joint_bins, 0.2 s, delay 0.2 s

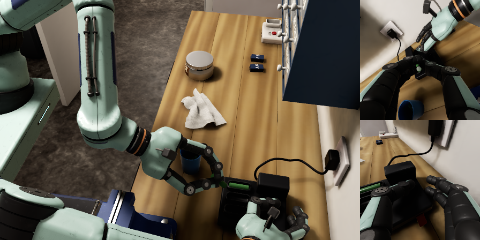R joints 16 72 15 45 25 58 -25, 897 -121 44, 44 79 -43, 86 -51 -6, 26, tips 0 -24 176, 15 24 178, -15 24 178. L joints -18 56 27 100 -140 74 154, 724 -106 127, 85 2 -53, -28 -84 -47, 0, tips 0 11 177, 15 -3 176, -15 -16 179. Torso joints 530. Camera 727 -586 805, -11 69 -72, 99 15 -1

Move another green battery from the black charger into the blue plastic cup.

129 125 129 135 130 124 127 46 128 127 129 128 128 128 128 128 128 143 113 139 137 158 117 110 0 128 125 126 128 130 126 128 130 126 128
